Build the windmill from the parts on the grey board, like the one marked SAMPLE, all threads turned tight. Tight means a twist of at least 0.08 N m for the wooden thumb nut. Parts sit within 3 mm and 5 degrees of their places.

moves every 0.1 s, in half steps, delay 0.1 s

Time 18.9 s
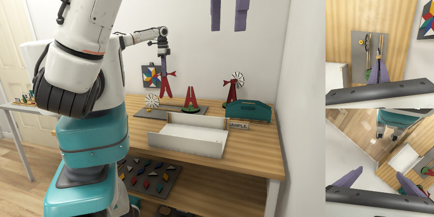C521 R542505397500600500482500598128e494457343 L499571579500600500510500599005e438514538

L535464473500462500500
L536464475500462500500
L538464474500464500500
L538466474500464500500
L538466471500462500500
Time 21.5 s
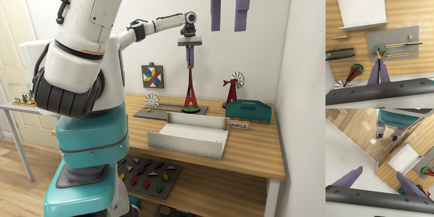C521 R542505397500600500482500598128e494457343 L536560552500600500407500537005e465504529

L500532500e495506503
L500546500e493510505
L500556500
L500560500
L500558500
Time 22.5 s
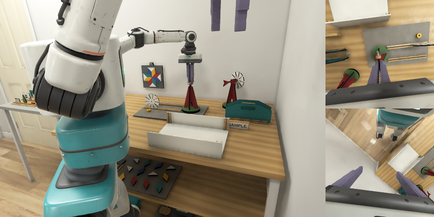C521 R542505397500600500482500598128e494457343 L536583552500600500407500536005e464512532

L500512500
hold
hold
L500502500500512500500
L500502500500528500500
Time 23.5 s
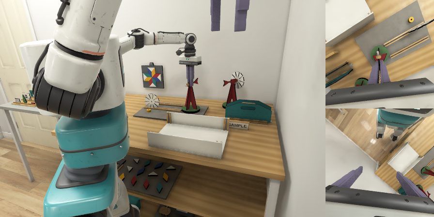C521 R542505397500600500482500598128e494457343 L536585552500600500439500579005e464513532

L500502500500568500500e500500500
L500502500500552500500
L500502500500536500500
L500502500500520500500
hold
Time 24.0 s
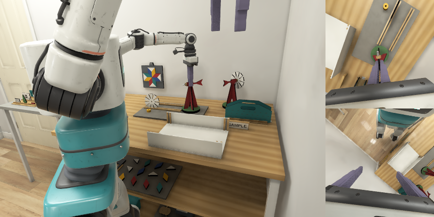C521 R542505397500600500482500598128e494457343 L536585552500600500484500599005e464513532

hold
L500502500500500500519
hold
hold
hold
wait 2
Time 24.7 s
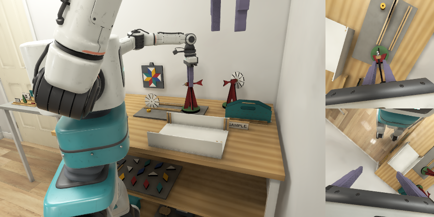C521 R542505397500600500482500598128e494457343 L536586552500600500485500599024e464513532

L500494500500500500516
L500472500
L500448500
L489442502500504500500
L473452507500508500500
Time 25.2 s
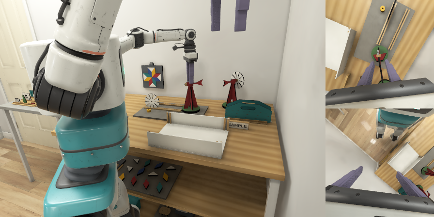C521 R542505397500600500482500598128e494457343 L535576552500600500486500599040e463511532

L443472515500514500500e445492519
L417490523500520500500e418502525
L402504527500524500500
L399512526498524501500
L399518526498524501500
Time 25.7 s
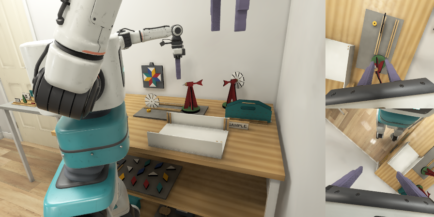C521 R542505397500600500482500598128e494457343 L513574558500600500505500600040e441514538

L401522525501524502500
L401526525501524502500
L402530524498524501500
L405536524498524501500
L411542522501522502500
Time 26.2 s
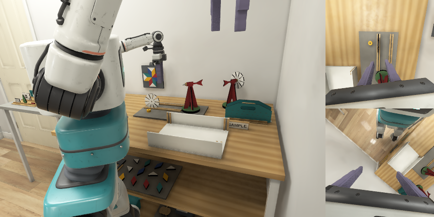C521 R542505397500600500482500598128e494457343 L486582565501600500528500596040e417528537

L428546518501520502500e446544481
L449546514498516501500
L475536505498510501500
L491520501
L500508500
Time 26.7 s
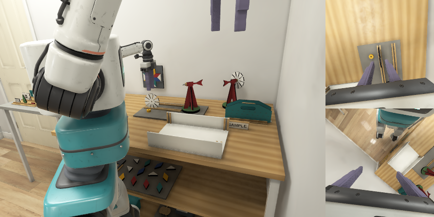C521 R542505397500600500482500598128e494457343 L474592568500600500540500592040e408535534

hold
hold
hold
L501514502
L501532502
L501540502
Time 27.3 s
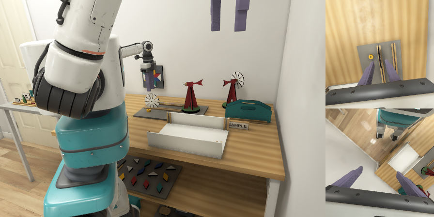C521 R542505397500600500482500598128e494457343 L474594568500600499539501592040e408535534

L501540502502500499500
L500538500
L500534500500500500460
L500522500
hold
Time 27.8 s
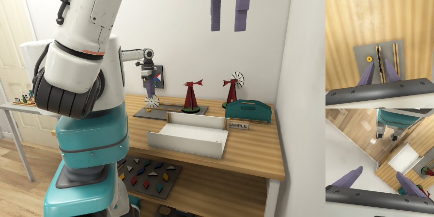C521 R542505397500600500482500598128e494457343 L475604569500600500539500592038e408534534

hold
hold
L501500502
hold
L500500500
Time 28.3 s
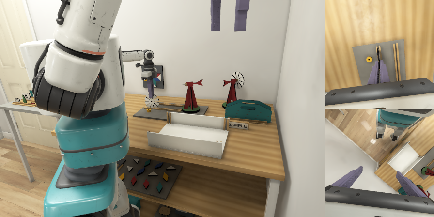C521 R542505397500600500482500598128e494457343 L475605569500600500539500592005e408534534

hold
hold
L500482500
L502464499500502500500
L516452491500514500500
L532446483501530502500
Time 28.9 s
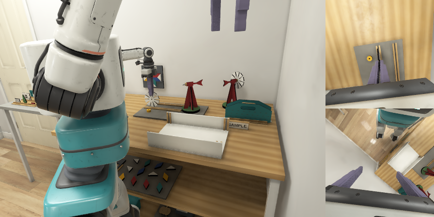C521 R542505397500600500482500598128e494457343 L476598568500600500543500590005e408534534

L545448477501538502500
L553456471500538500500
L557462470500538500500
L560466471500538500500
L560468471499538498500
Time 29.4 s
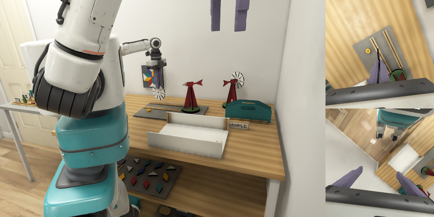C521 R542505397500600500482500598128e494457343 L490586560499600501573500569005e419527538

L563468471499536498500
L563470471500536500500
L564474473500538500500
L567476473499538498500e558464499
L567476478499538498500e558462496
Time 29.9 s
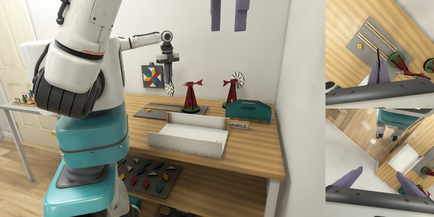C521 R542505397500600500482500598128e494457343 L508579553500600500592500539005e434518539

L568478482502536499500e563464493
L564486487502532499500
L547494497500520500500
L526498502499508498500
hold
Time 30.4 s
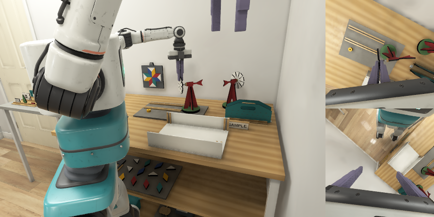C521 R542505397500600500482500598128e494457343 L522575550500600500599500516005e448512537

L503500501
hold
hold
L504498499501500502500
L509498499
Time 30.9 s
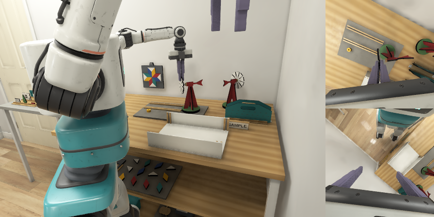C521 R542505397500600500482500598128e494457343 L523575550500600500599500516005e449511536

L510498500
L511500502
L511500502
L511500502
L511500502
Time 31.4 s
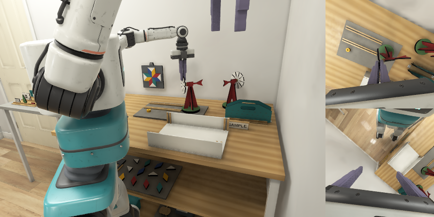C521 R542505397500600500482500598128e494457343 L526575550500600500599500516005e452511536

L510500500
L506498501
hold
L500500500
hold
L500500500500502500519
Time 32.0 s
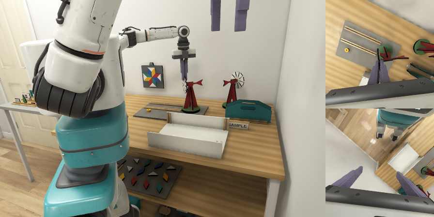C521 R542505397500600500482500598128e494457343 L527575551500600500599500516005e453510535

hold
L500500500500500500500
hold
hold
hold
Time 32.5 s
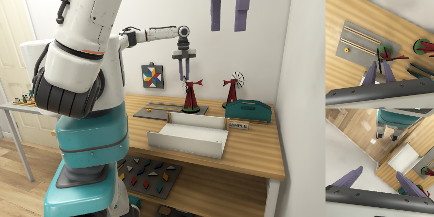C521 R542505397500600500482500598128e494457343 L527575551500600500599500515024e453510535

L500494500
L500470500
L500442500
L500432500e507474493
L500440500e509474492
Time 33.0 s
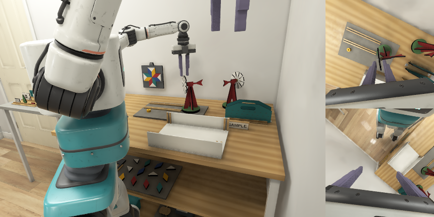C521 R542505397500600500482500598128e494457343 L527565551500600500599500515024e454507534

L500464500
hold
hold
hold
B500500501
B500500509
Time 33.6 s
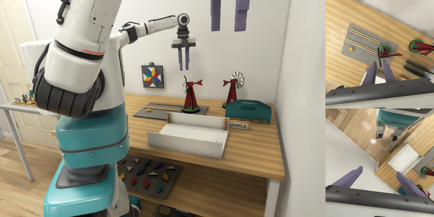C521 R542505397500600500482500598128e494457343 L527560551500600500599500516024e455505534

B500500523
R499500503 L497500502 B500500539
B500500552
B500500561
R499500503 L498500501 B500500567
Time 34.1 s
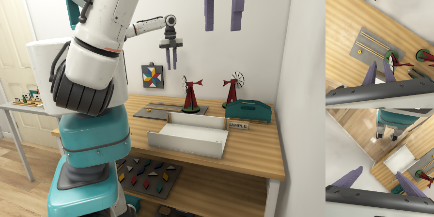C521 R541505415500600500467500594128e502457353 L502560564500600500595500531024e433505536

B500500569
B500500566
B500500558
B500500547
R501500498 B500500534
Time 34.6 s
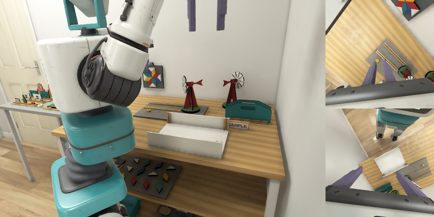C521 R534505440500600500446500584128e511457371 L462560576500600500585500552024e401505532

R502500498 L504500499 B500500519
R502500498
R504500497 L504500499
R502500498
hold
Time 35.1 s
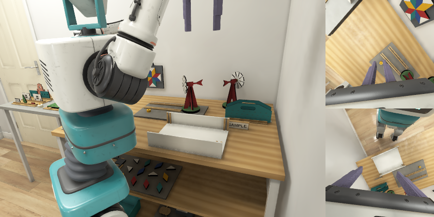C521 R533505443500600500443500582128e512457373 L457560576500600500584500555024e398505531

hold
hold
hold
L515510495500484500526
L528520489500470500500
L528528485500464500500
